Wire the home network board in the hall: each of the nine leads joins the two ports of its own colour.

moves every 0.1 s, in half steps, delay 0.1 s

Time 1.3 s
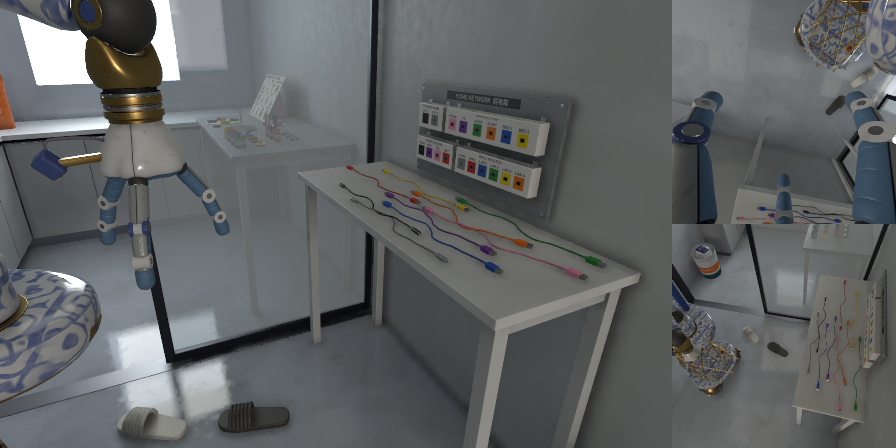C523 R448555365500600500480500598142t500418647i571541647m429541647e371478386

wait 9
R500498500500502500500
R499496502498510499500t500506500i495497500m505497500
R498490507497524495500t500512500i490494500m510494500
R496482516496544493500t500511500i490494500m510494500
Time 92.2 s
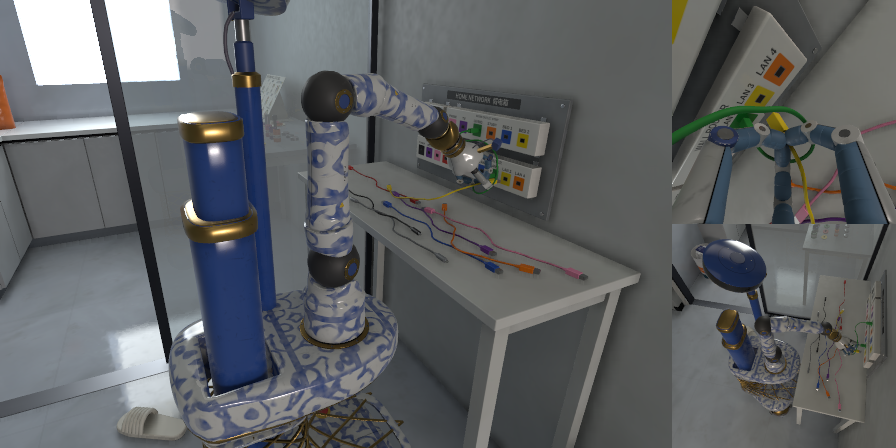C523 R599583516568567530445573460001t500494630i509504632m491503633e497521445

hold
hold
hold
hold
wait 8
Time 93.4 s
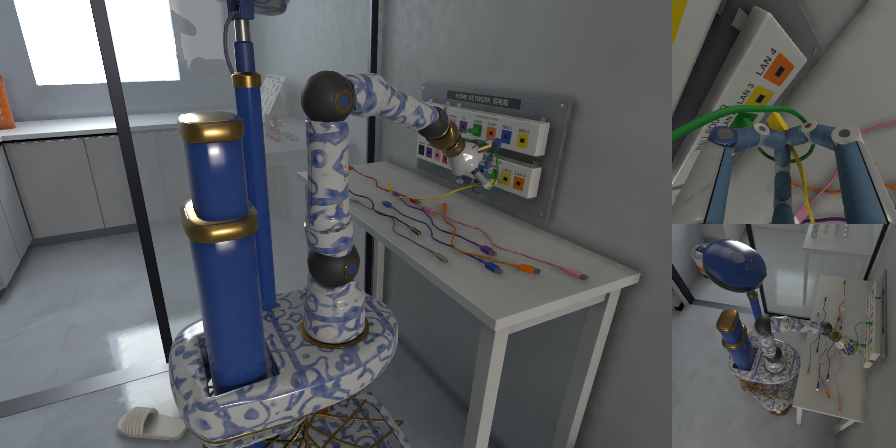C523 R599583516568567530445573460001t500494630i509504632m491503633e497521445

hold
hold
hold
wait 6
R506500500497494497500
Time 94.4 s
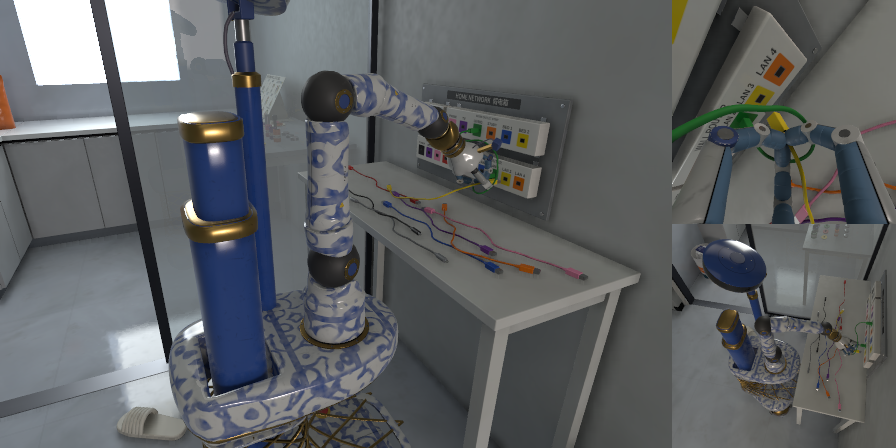C523 R599583516568567530445573460001t500494630i509504632m491503633e497521445

R515500502496488493500
R519500503496488493500
R520500505499490494500
R520500507t500504498i490495493m511496493
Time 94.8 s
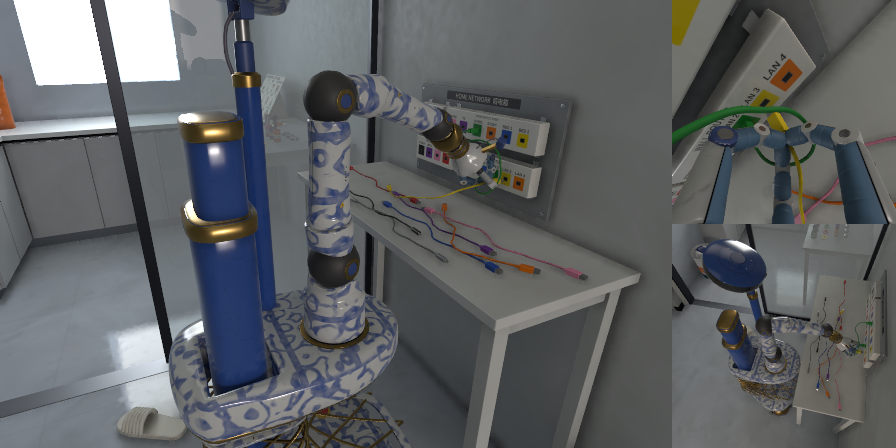C523 R602583517568565533451574454001t500494630i509504632m491503633e498521445

R517500508t500502499i492496494m509497494
R512500505
R507500502t500503499
R507500502i491495494m510496493
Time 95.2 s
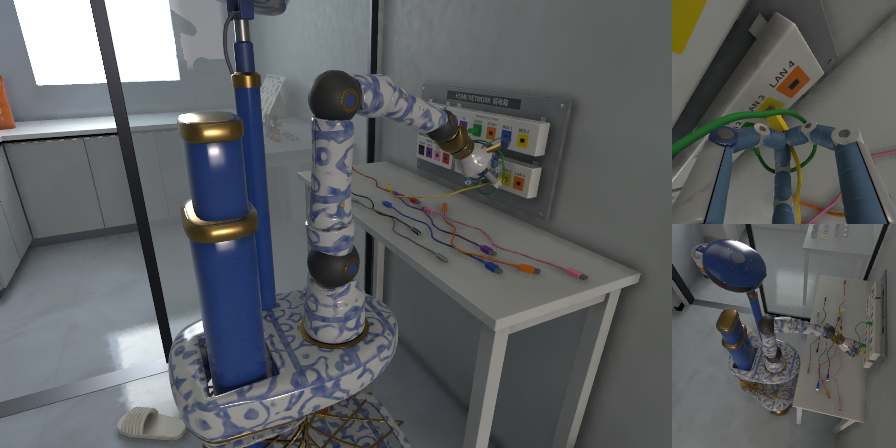C523 R605583518568565534452575454001t500494630i509505632m491504633e501521447

Rt500504498i490494493m512495492
Rt500505497i488493492m513494491
hold
Ri488493491
R507500502
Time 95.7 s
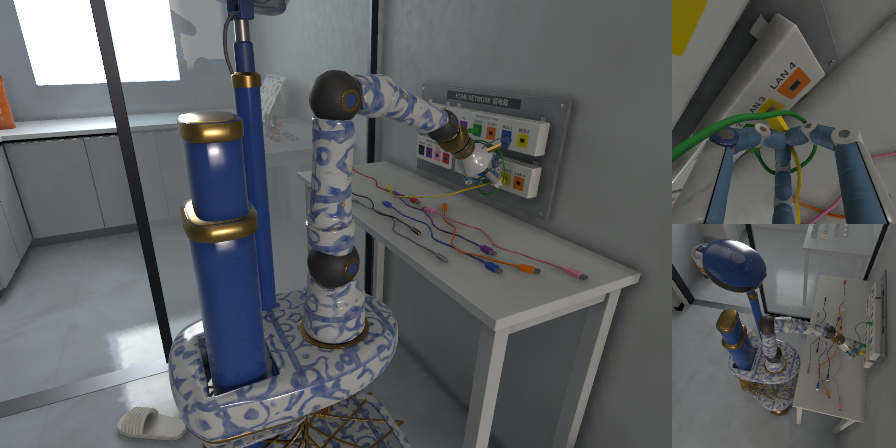C523 R605583518568565534452575454001t500495630i509505633m491504633e501521448

R512502505
R514502507
R516502506
R517502508
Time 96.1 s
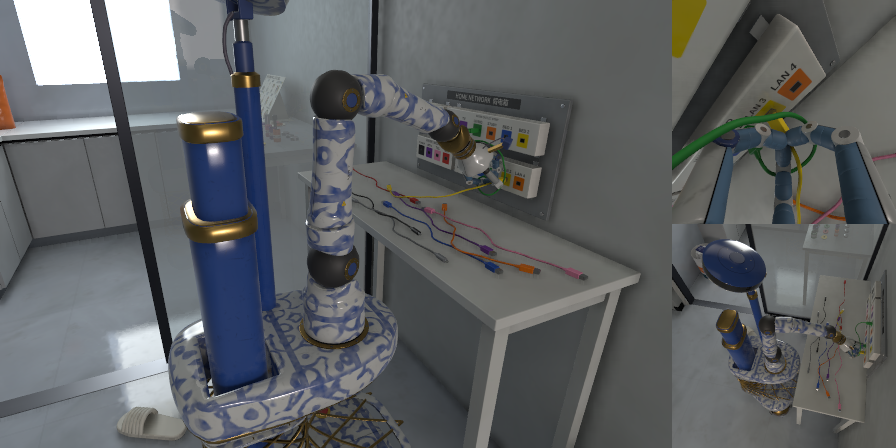C523 R606583519568565534452575454001t500495630i508506633m491505633e502521449

R519502510
R521504509
R523506511
R523506511
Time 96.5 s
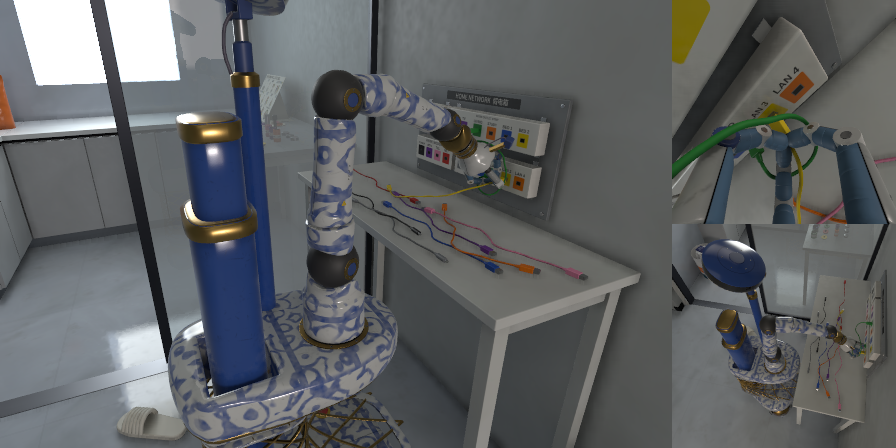C523 R607583519568565534452575454002t500496629i508507632m490505633e502521449

R526508512
R523508511
R521508509
R512506505
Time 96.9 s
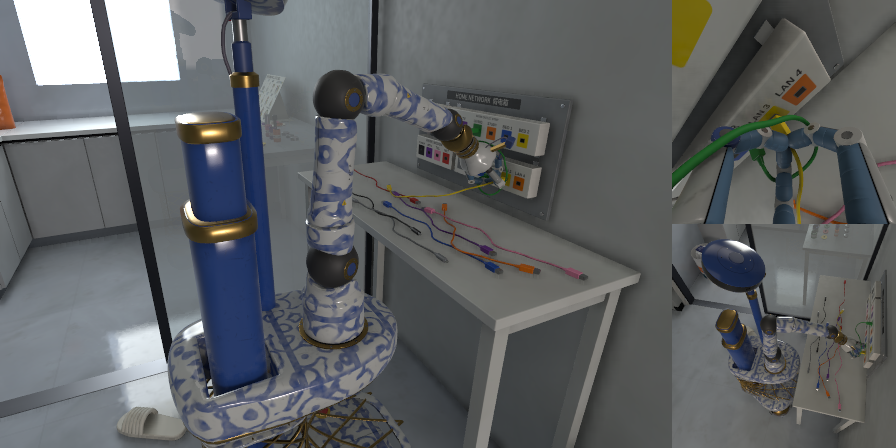C523 R608583520568565534452575454002t500497628i508508631m490506633e503521450

R504506501
R504506501
R505504503
hold
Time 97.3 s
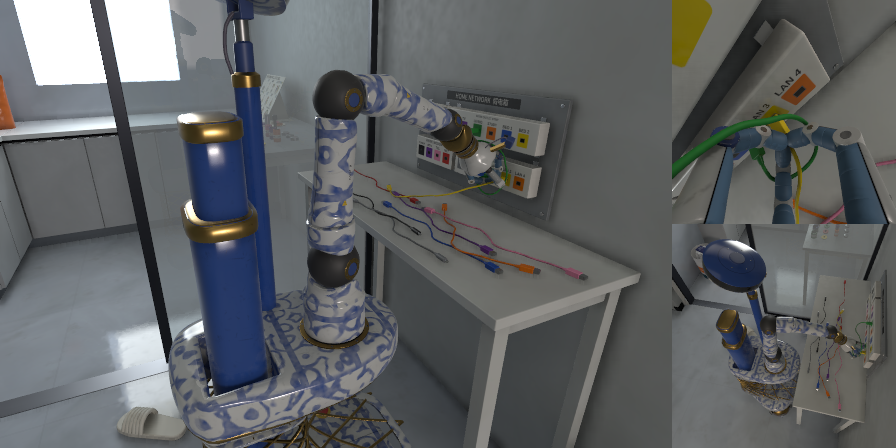C523 R608583519568565534452575454001t500495629i508507632m490505633e503521450

hold
R507504504500502500500t500508495i484489487m518490485
Rt500510494i482487484m521489482
R512506507t500510493m521489481
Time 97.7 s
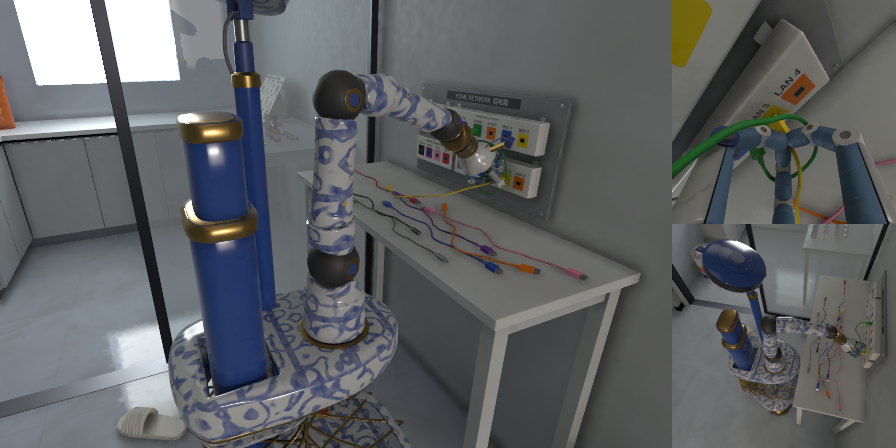C523 R607583519569565533452575454001t500495629i508507632m490505633e503521450

R517506508
R519508510
R523508511
R523510511
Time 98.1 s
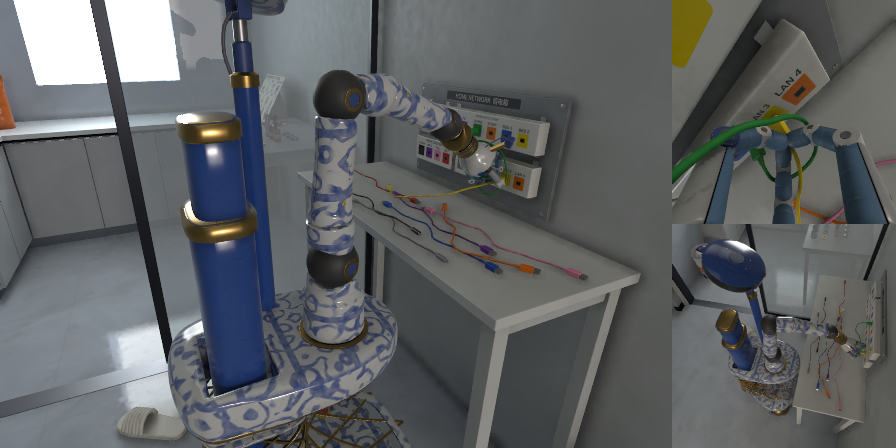C523 R608583520569565533452575454002t500496629i508507632m490505633e503521450

hold
R514508507
R505506503
R505506503
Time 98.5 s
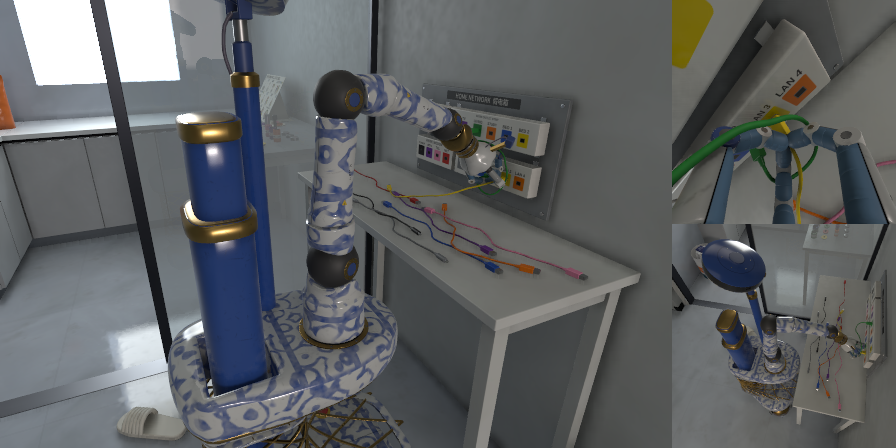C523 R608583520569565533452575454001t500496629i508507631m490505633e503521450

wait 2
R505506503t500507495i484488486m519490484
R502506501t500499499i493493493m510495491
R500506502t500489503i504500499m498502498
R498504500t500486504i509503501m494505500
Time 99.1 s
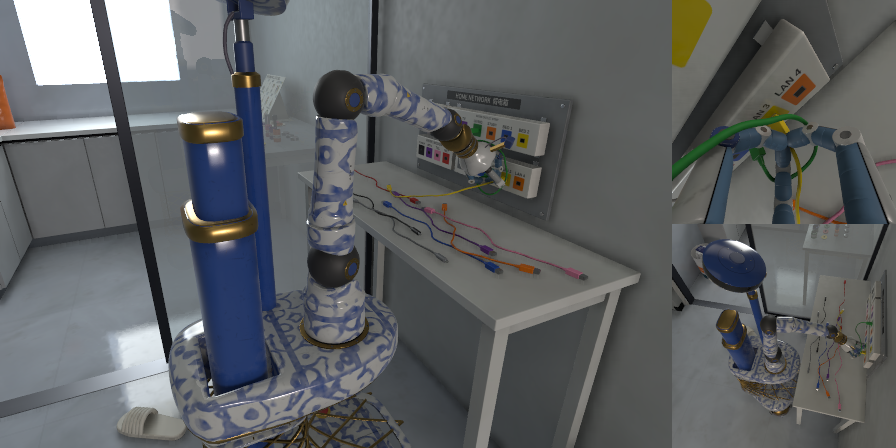C523 R608583519569565533452575454001t500495629i508506632m490504633e503521450

R486498495498502500500t500485505i510505502m492507501
R470492487499504502500t500488504m492507502
R440488476500512506500t500497501i503502501m494506501
R412490471499522513500t500501499
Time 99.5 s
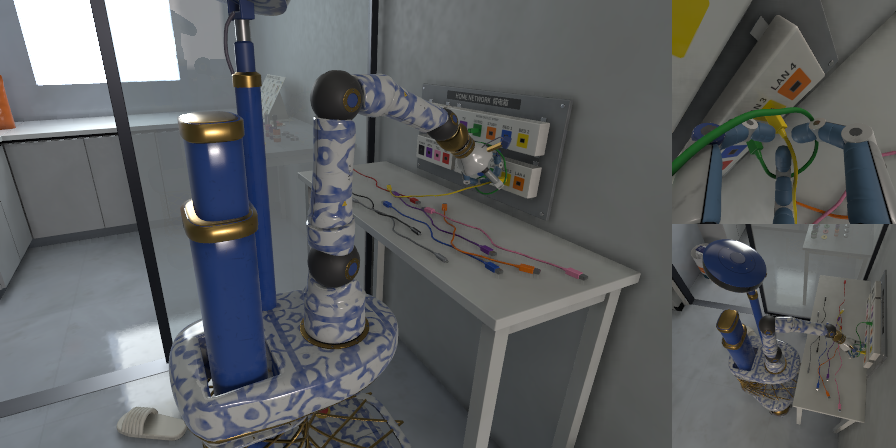C523 R605583518569565532451574455023t500479633i516509632m484509632e501521448

R395496477499534519500t500503499m499501500
R390502489498542523500m502498500
R390502513500546523500
R395502541501544520500m502498500
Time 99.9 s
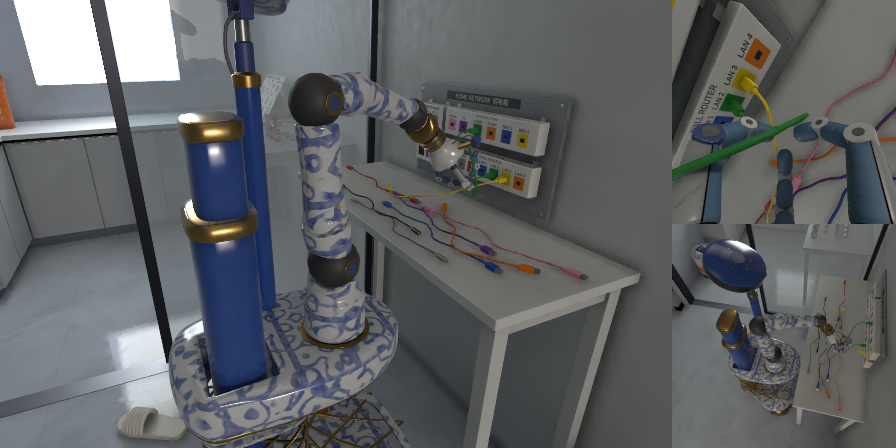C523 R584582513566573517434567467025t500481633i517510633m481512633e492522440

R403506564502542516500
R412508578503542514500
R426516591504544509500
R441526601506546507500
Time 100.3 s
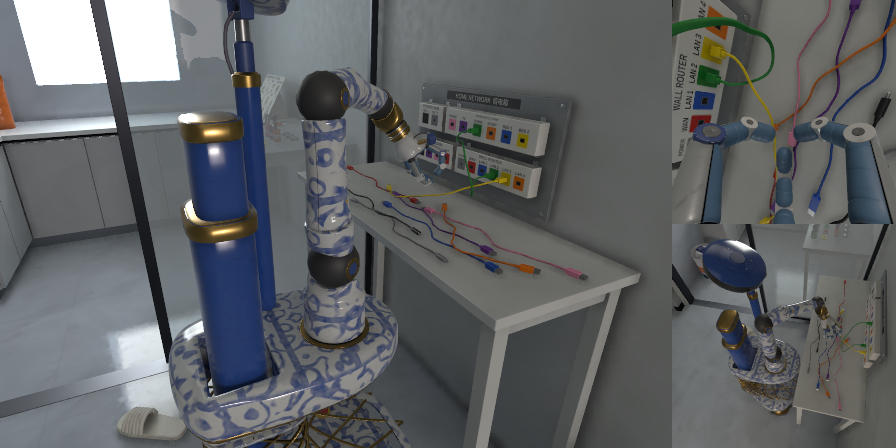C523 R563583524560580498420559492023t500481633i517510633m483510633e497521449

R459536607505546503500
R473544606502544500500
R483544597501540496500
R489540581502534493500
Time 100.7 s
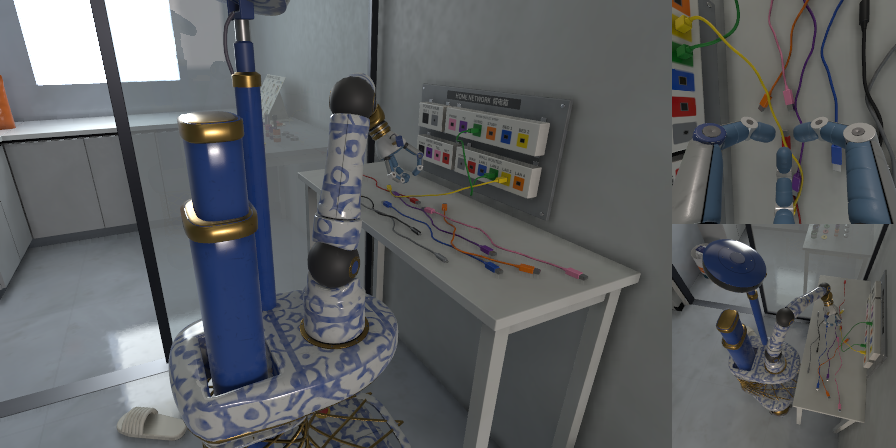C523 R553590545555581481421558520023t500481633i517510633m483510633e511527476

R494530557502526493500
R499522535503518495500
R500512516503508495500
hold
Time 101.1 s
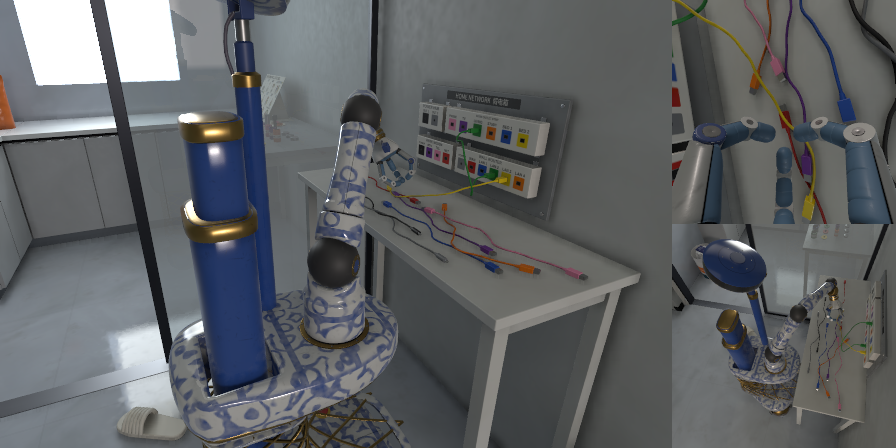C523 R551596558553579470430561536023t500481633i517510633m483510633e515537495

R500500500502500500500
R500500500
hold
hold
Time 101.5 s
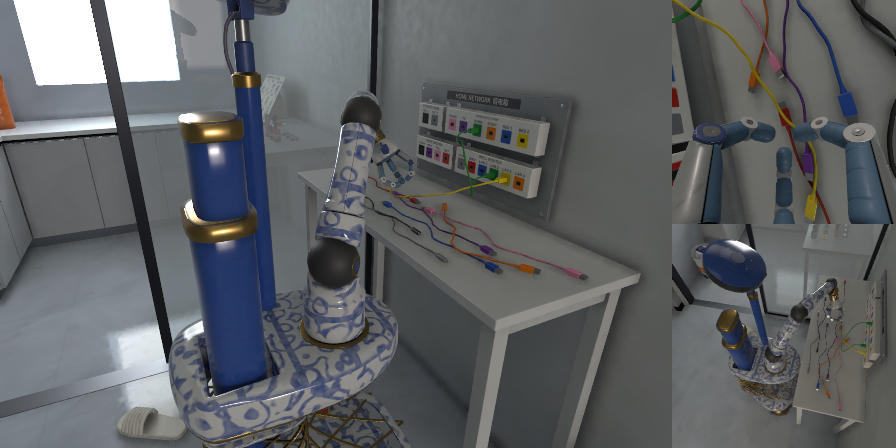C523 R551597559554579471431561538023t500481633i517510633m483510633e515538496

R506504499
R511512495500502500500
R516518492
R520522491500502500500
R518522491500502500500
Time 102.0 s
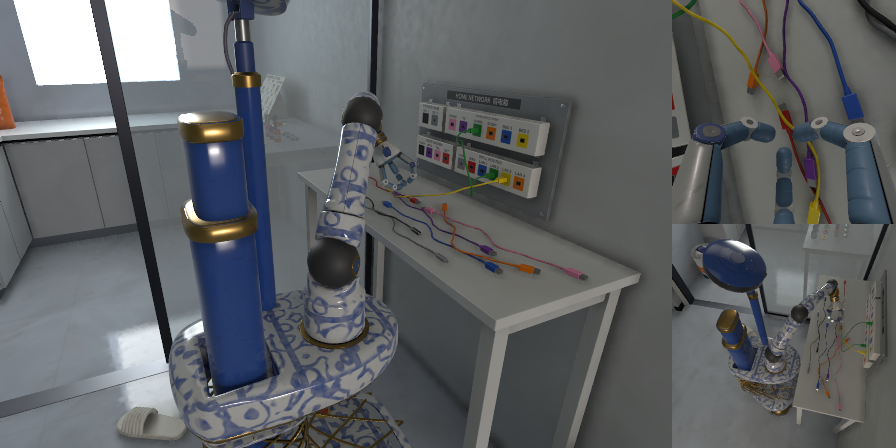C523 R553599558554579470431561539023t500481633i517510633m483510633e516538496

R515520494500502500500
R511520495500502500500
R509520496
R505518497
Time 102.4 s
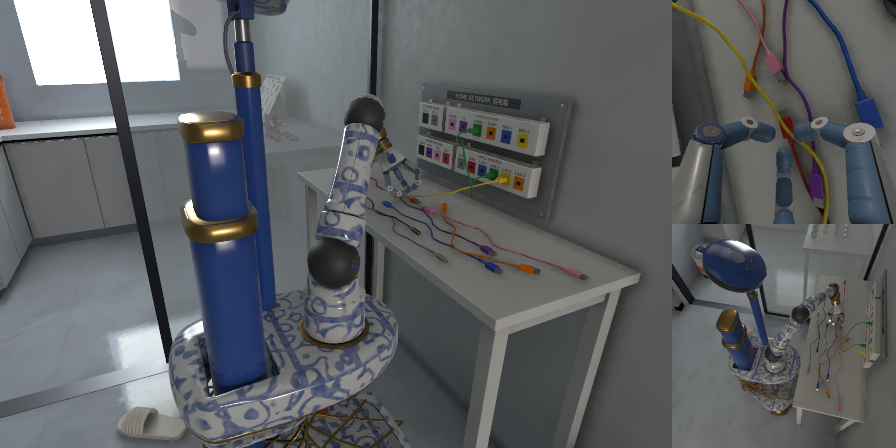C523 R556604556553579469432561540023t500481633i517510633m483510633e517538496

R502514500
R500508500
hold
hold
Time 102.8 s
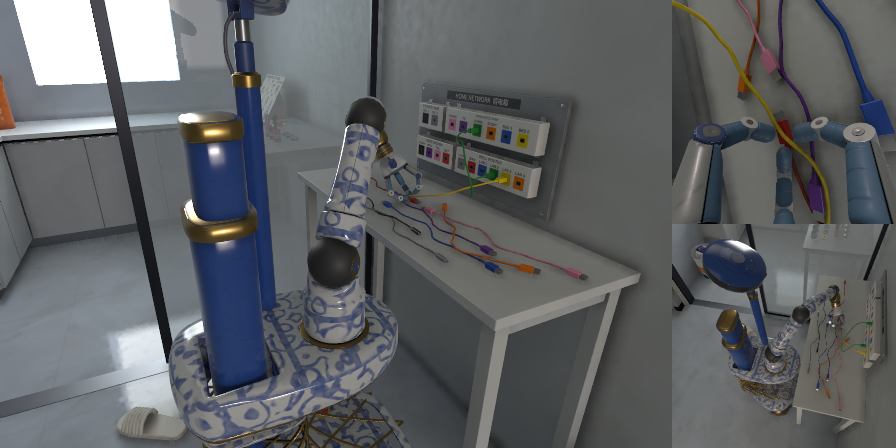C523 R557607556553579469432561540023t500481633i517510633m483510633e518538496

R500500500
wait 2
Rt500504500i495497500m504497500
hold
Rt500504500m505497500
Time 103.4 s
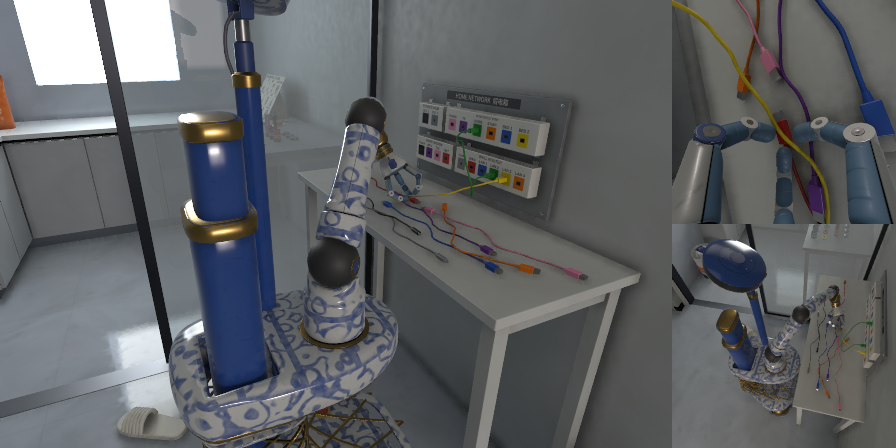C523 R557607556553579469432561540022t500482633i517510633m484509633e518538496

Rt500504500i495497500m505497500
Rt500504500i495497500m505498500
Rt500504500i495497500m505497500
Rt500504500i495497499m505497499
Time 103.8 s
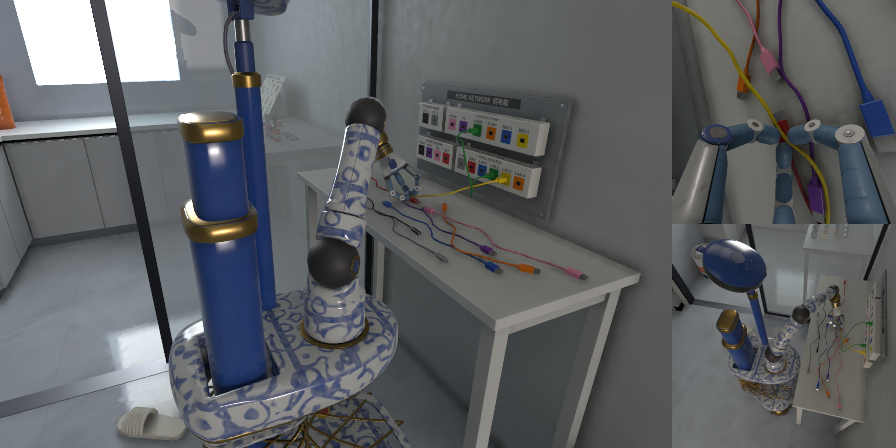C523 R557607556553579469432561540009t500487633i511506633m490506633e518538496

Rt500505500i495497499m505497499
Rt500506499i494497499m506497499
Rt500506499i498499499m502499499
Rt500503498i497498498m503499498
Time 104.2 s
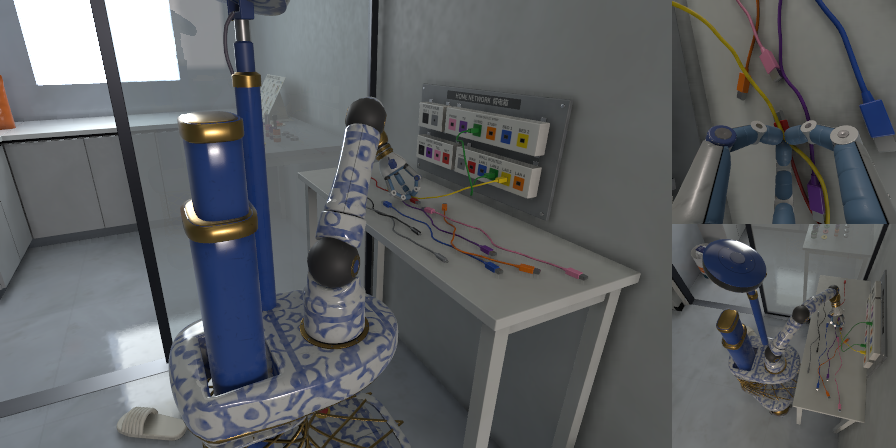C523 R557607556553579469432561540003t500490634i509505635m492504634e518538496

Rt500506496i492496494m508496494
Rt500509493i488493491m512493491
Rt500511492i485492489m514492489
Rt500510492
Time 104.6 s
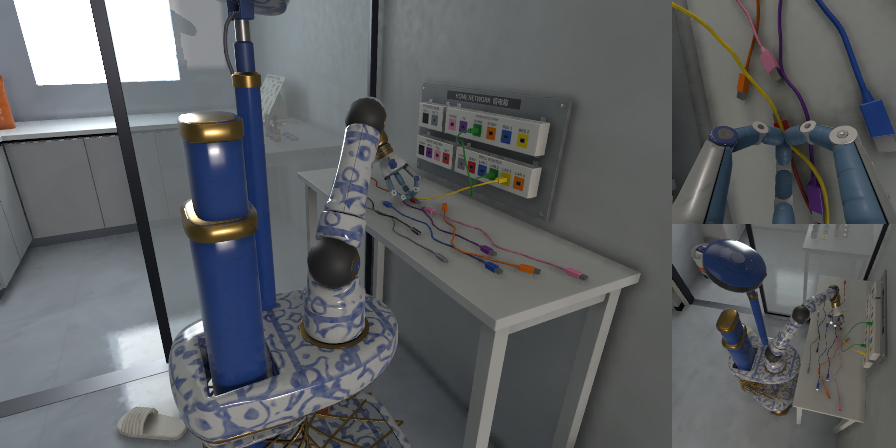C523 R557607556553579469432561540001t500492634i508504634m493503634e518538496

hold
hold
hold
hold
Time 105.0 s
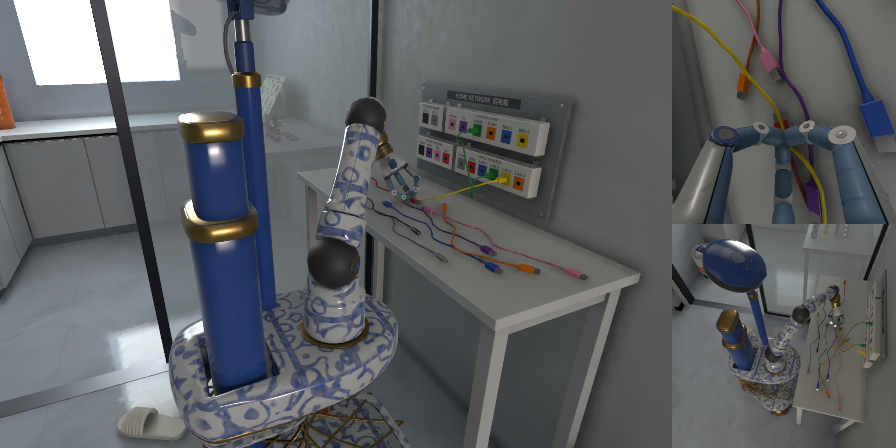C523 R557607556553579469432561540000t500492634i507503633m494502633e518538496

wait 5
R502490500
R502480500500502500500
R507464502500506500500
R517454508500510500500
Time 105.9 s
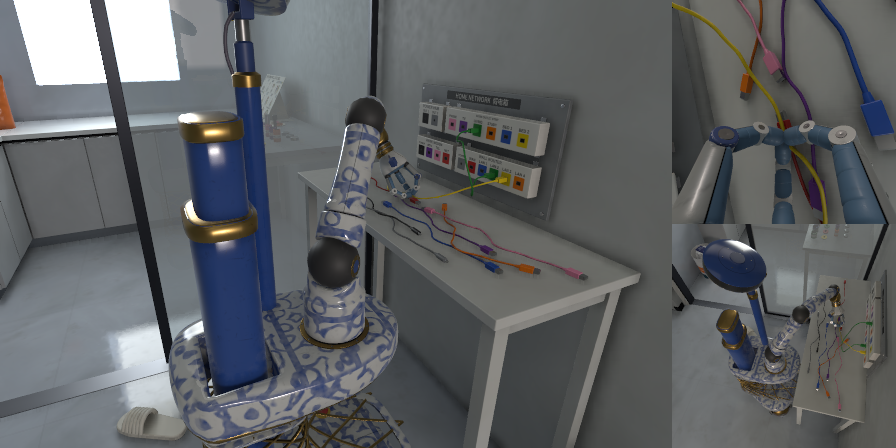C523 R557605556553579469432561540000t500492634i507503633m494502633e518538496

R535468516500516500500
R547494521500522498500
R540520519500520498500
R521534511500512500500
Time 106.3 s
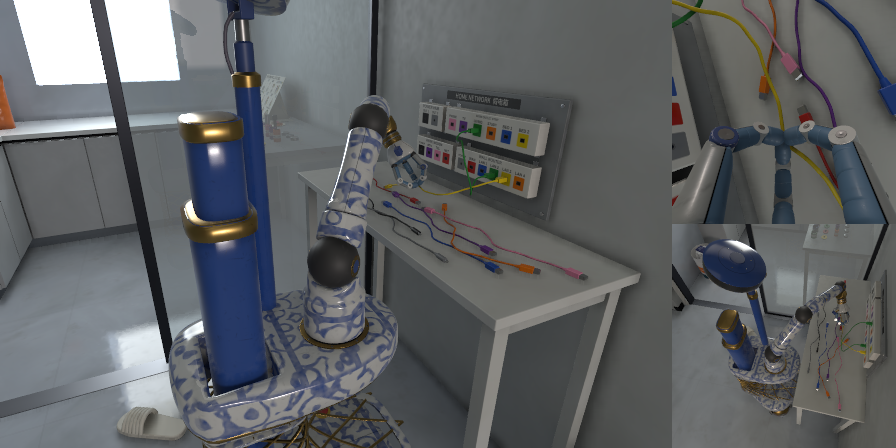C523 R563599559549579463437561548000t500492634i507503633m494502633e520543501

R509530504500506500500
R504520501
R502512500
hold
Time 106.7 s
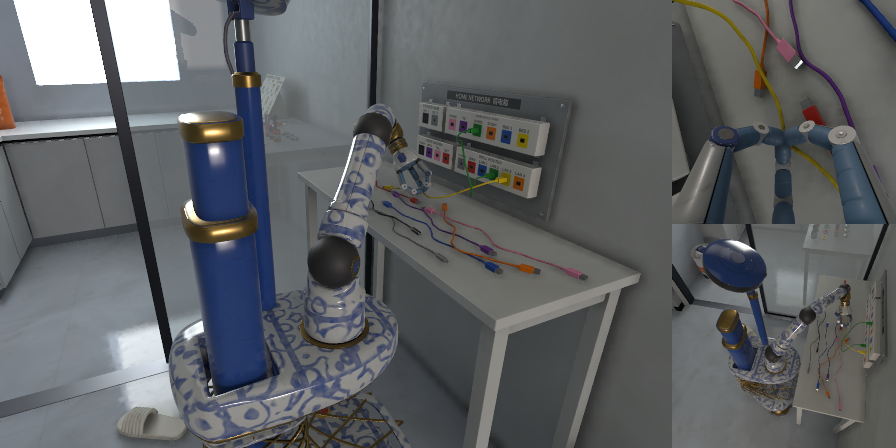C523 R566605560547579460440561551000t500492634i507503633m494502633e523548505

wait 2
Rt500508493i488494491m510495492
Rt500499496i497499495m501501496
Rt500490498i507505498m491506499
R500500500t500487499i511508499m488509500
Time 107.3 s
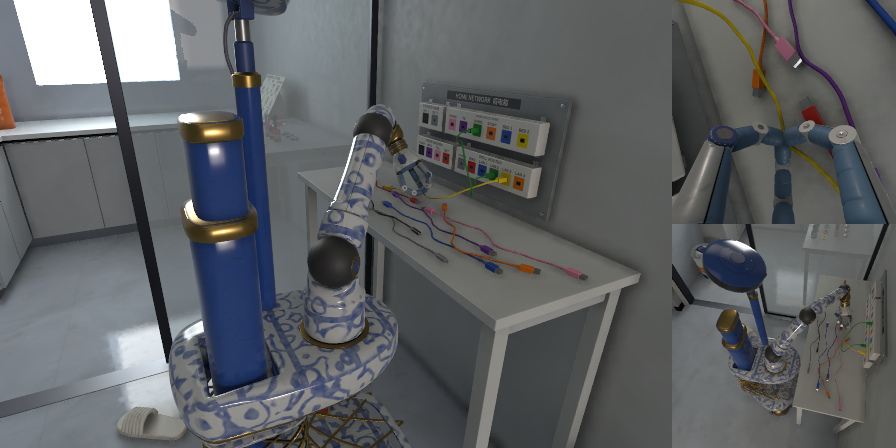C523 R567606560547579460440561551000t500491633i508503632m493502632e523548505

Rt500488501i512508501m487509502
Rt500494500i507505501m492505501
Ri503502501m497502501
hold
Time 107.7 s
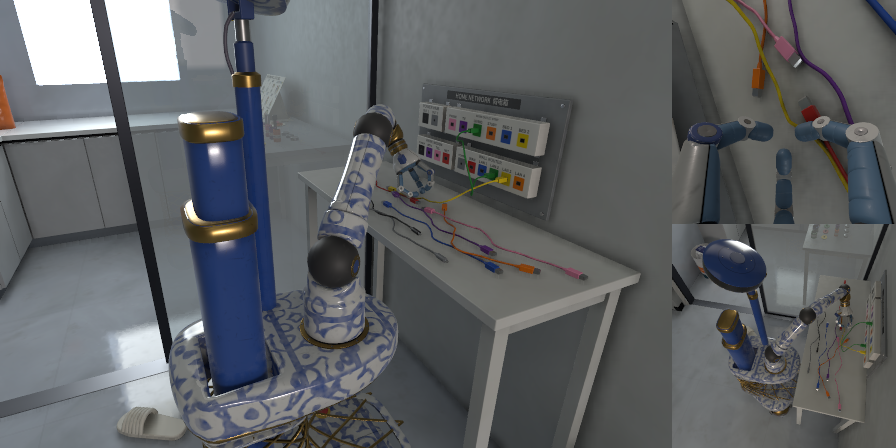C523 R567606560547579460440561551028t500478632i519511633m481511633e523548505

Ri499499500m501500500
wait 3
R498496500
R495492503
R492484508
R486474512
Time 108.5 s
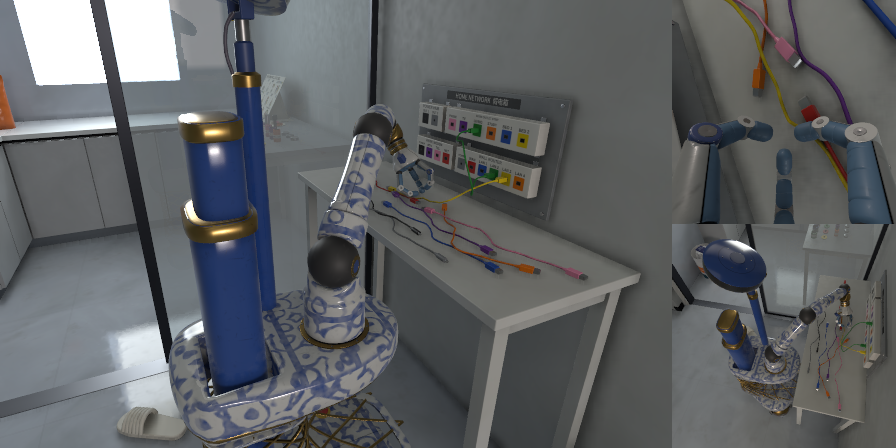C523 R566605561547579460440561551027t500478632i518510632m481511633e522548505

R483470513
R484472512
R490478511
R492484508
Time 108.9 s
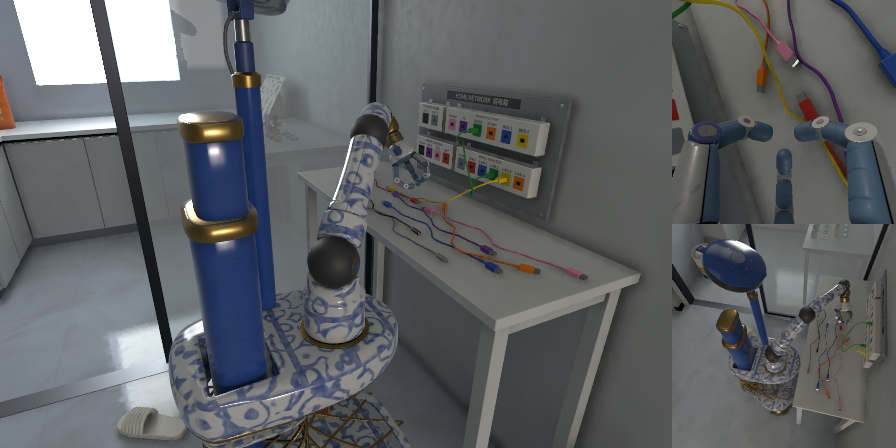C523 R563599563547579460440561551027t500478632i518510632m481511633e521549508

R495490503
hold
R500498500
hold
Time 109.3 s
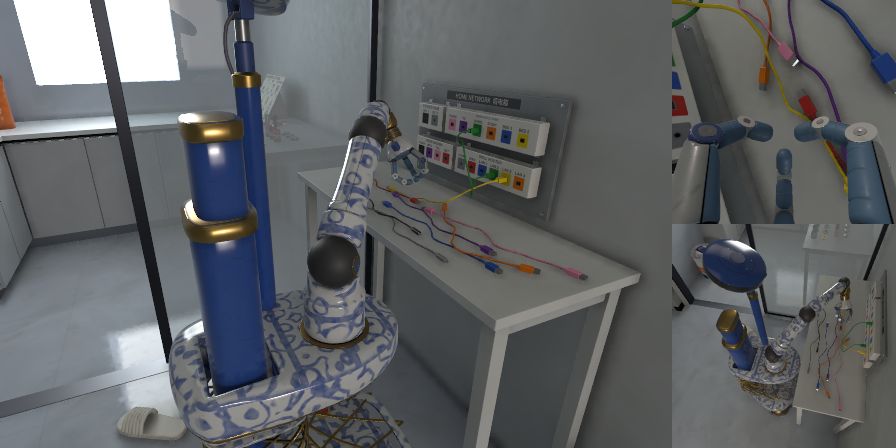C523 R562597564547579460440561551027t500478632i518510632m481511633e520550509

hold
hold
R498496500507504496500t500494500i506503500m495503500
R498492500517510494500t500489501i510506501m490505501
R497488503532518488500t500487506i515509508m486508508
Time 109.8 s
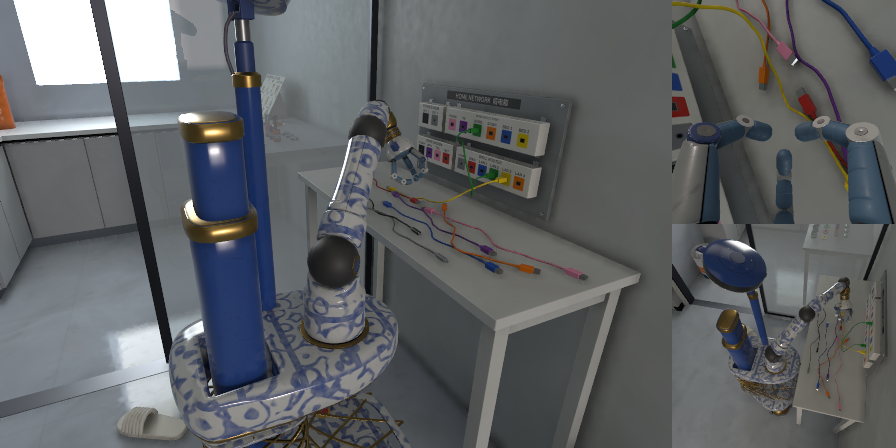C523 R561596565547579462442561554032t500475632i520512633m479512633e520550508

R495484505544526485500t500484514i514508513m486508513
R489480507550532487500t500488512i511506511m489506511
R490480509553534491500
R491482513554536493500i502501502
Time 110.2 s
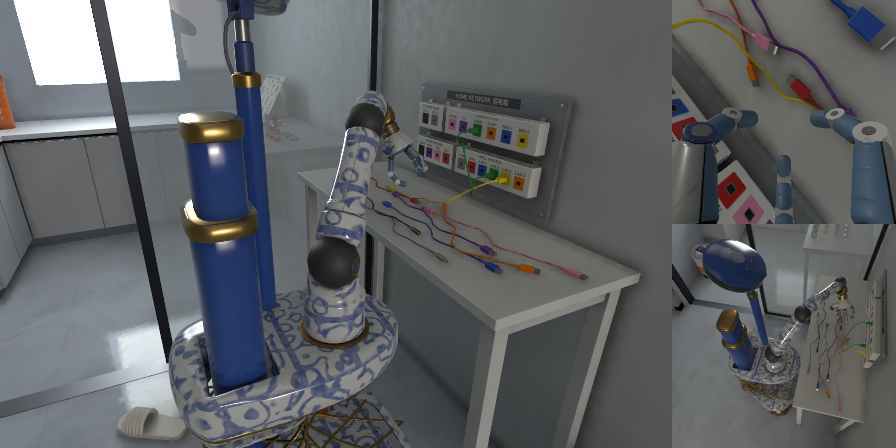C523 R560593566549584478461543581069t500458645i537521645m463521645e518542500

R489484515556536494500
R488488519557536496500
R487492522556536500500
R485496529554536503500
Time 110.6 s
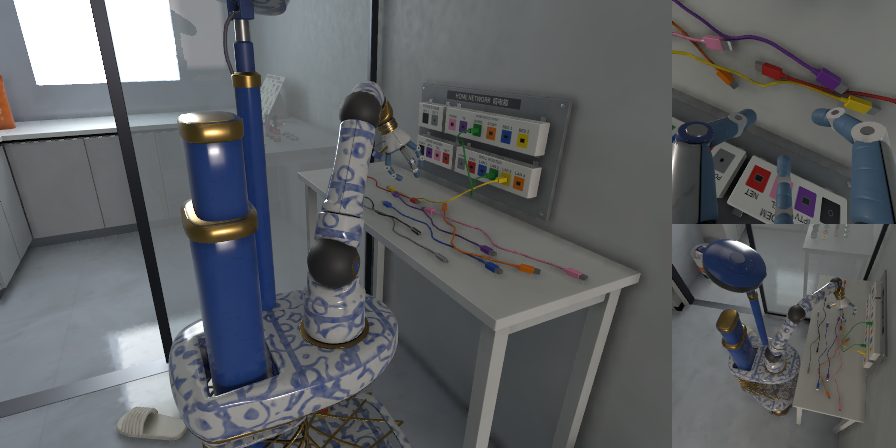C523 R558591571550587500487507599071t500457646i538522646m462522646e514534491

R482498534555536507500
R477500541554536511500
R475502548553536513500
R475504548554536517500
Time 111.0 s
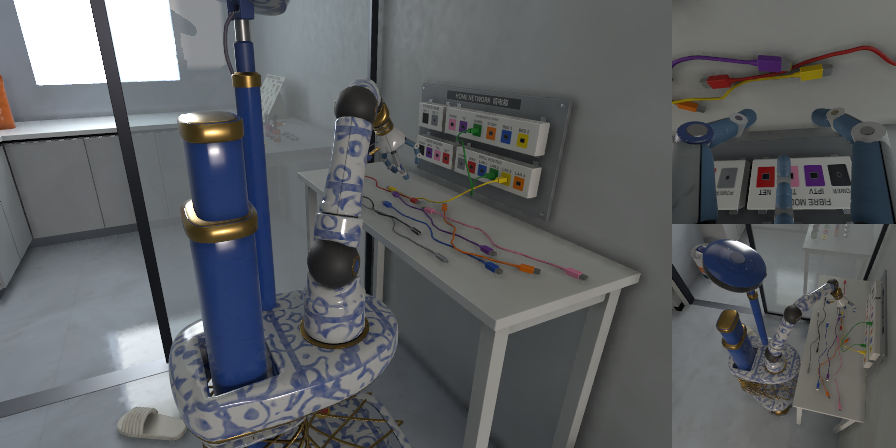C523 R554590579548585521515468594071t500457646i538522646m462522646e512531486

R476504543554538519500
R480504534553540522500
R482504527552540526500
R488502519552540528500
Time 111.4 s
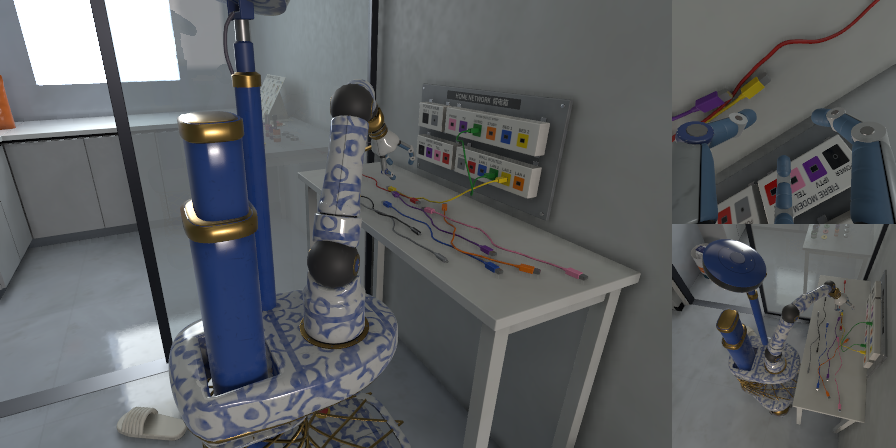C523 R549591589545580540546441566071t500457646i538522646m462522646e509530484

R489504515549538531500
R490508511543534530500
R492514508535528526500
R493516506526518520500
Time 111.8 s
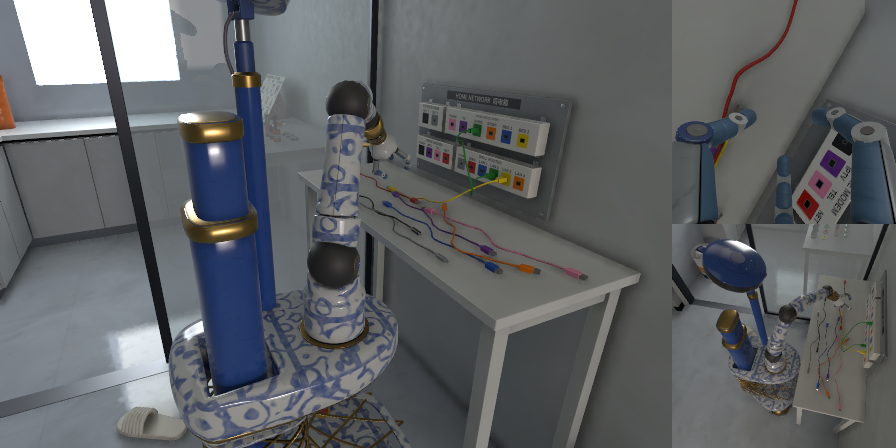C523 R547593592541573554573438529071t500457646i538522646m462522646e507528480

R497516503516510513500
R498512500508506506500
R500508502
hold
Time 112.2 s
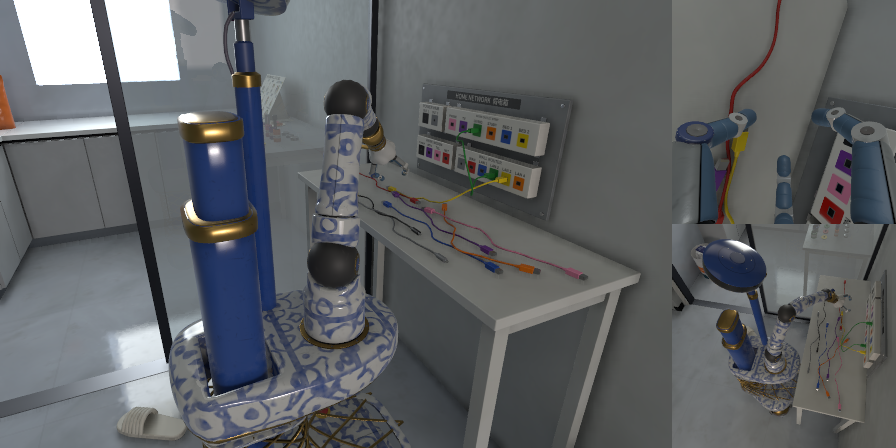C523 R546595593540571559579442517071t500457646i538522646m462522646e506527479

hold
hold
R500506498
R500514498
R500524500
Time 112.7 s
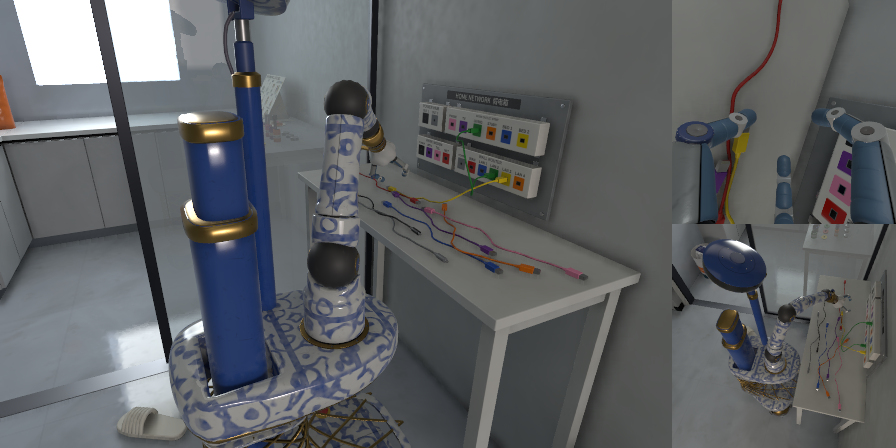C523 R546597593540571558579441517071t500457646i538522646m462522646e506528480

R498528500
R500522500
R501514498
R506506492
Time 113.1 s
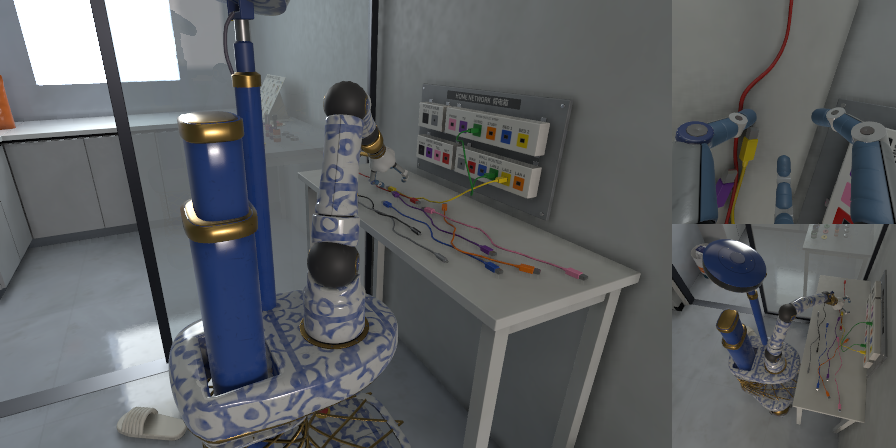C523 R546602593540571558579441517071t500457646i538522646m462522646e506528481

R511502485
R521500476
R528500470
R531500467
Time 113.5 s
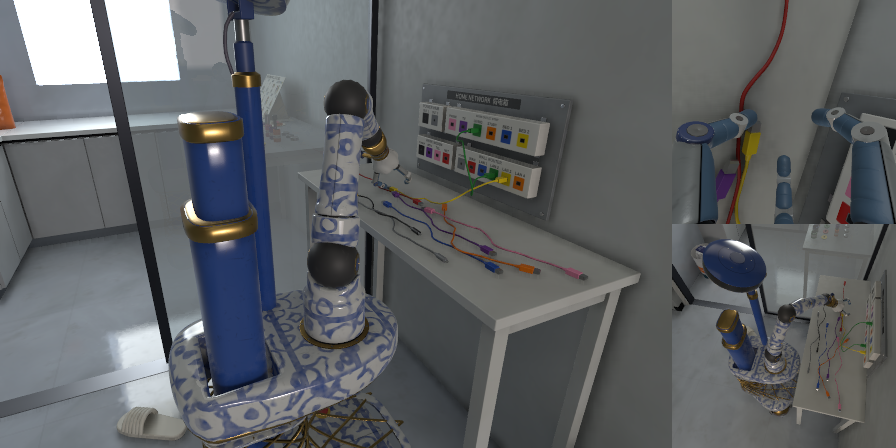C523 R549602589540571559579441517071t500457646i538522646m462522646e506527479

R531502469t500498500
R536500479
R540500488t500498501
R543500498
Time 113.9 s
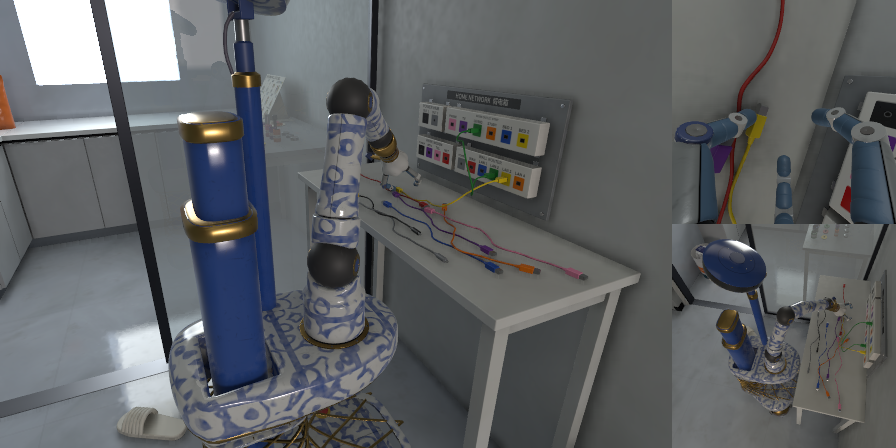C523 R556602584540571559579442517071t500456646i538522646m462522646e508526475

R538500503
R526502506
R513500503
R500496500
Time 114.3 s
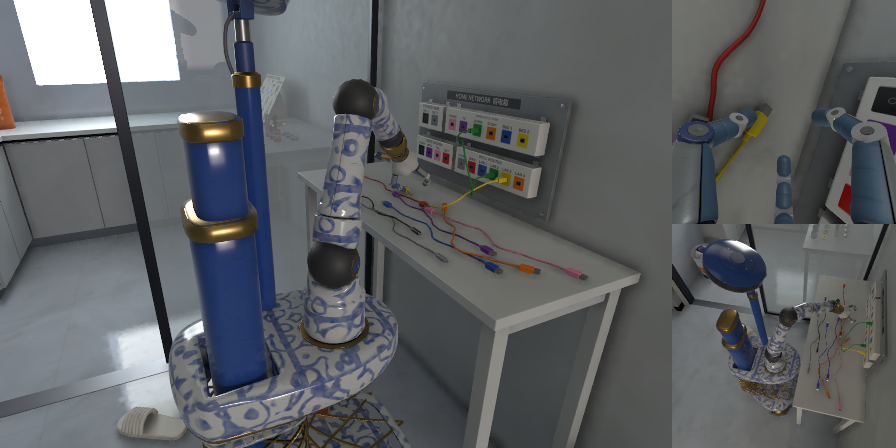C523 R563602584540571558579442517071t500457646i538522646m462522646e511527476

R494490500
R492476500t500499500
R496464499t500500499
R500466498t500501499
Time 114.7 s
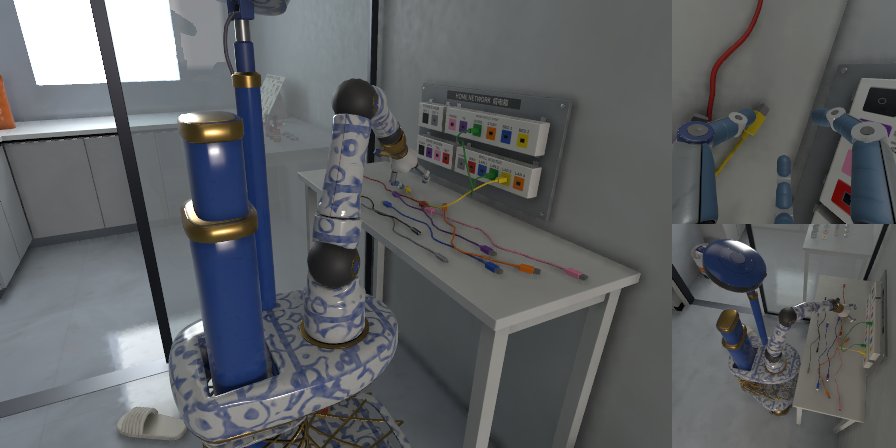C523 R562598584540571558579442517072t500455647i538522646m462522646e511527475

R502472500
R500480502
R498486500
R500494500
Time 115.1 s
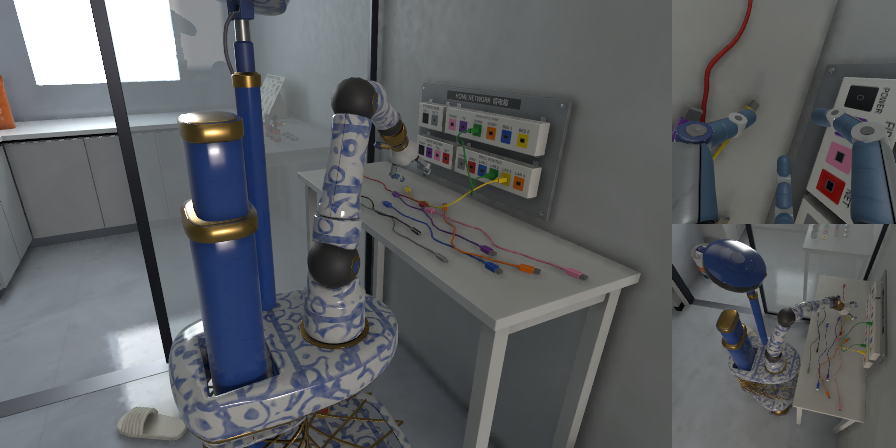C523 R562593584540571558579442517071t500456646i538522646m462522646e510526474

hold
hold
hold
R498500492501500506500t500503497i497499497m503499497
R493502481501500512500t500507492i492496490m508496490
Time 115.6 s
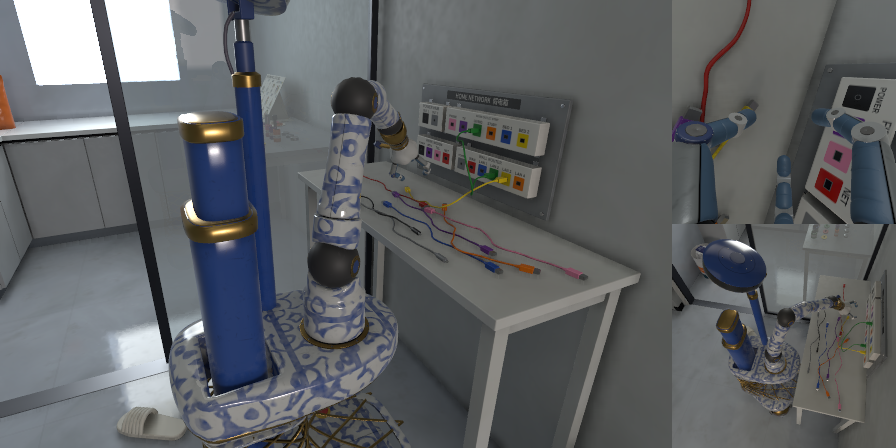C523 R562593584540571558579441517071t500456646i538522646m462522646e510526473

R488508462499500521500t500511488i490494487m510494487
R482516447499500529500t500512490i491494490m509494490
R485518448500500531500t500509494i491495495m509495495
R488518460501498529500i491495499m509495499
